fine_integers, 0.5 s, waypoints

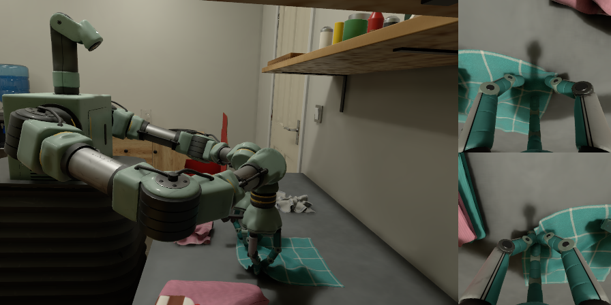R 536 -222 35, 0 0 -100, 61 80 0, 1, tips 0 -5 147, 8 7 147, -8 6 146. L 537 -61 17, 6 -5 -100, -66 75 -8, 40, tips 0 28 147, 24 -14 147, -24 -14 146. Base. Camera 386 -898 443, 10 98 -20, 100 -9 4
53645,-22223,3506,-10026,-29745,3,103,0,-471,14665,752,713,14663,-834,635,14609,53743,-6114,1726,-10976,28993,-1097,3987,0,2776,14657,2422,-1423,14711,-2416,-1407,14648,0,0,0

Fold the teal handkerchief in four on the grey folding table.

53652,-22255,3511,-10027,-29742,3,1054,0,1236,13630,-1282,-766,13140,1087,-626,13256,53777,-6142,1514,-11466,29250,-49,4239,0,3129,14741,2428,-1435,14706,-2419,-1420,14643,-14,19,0
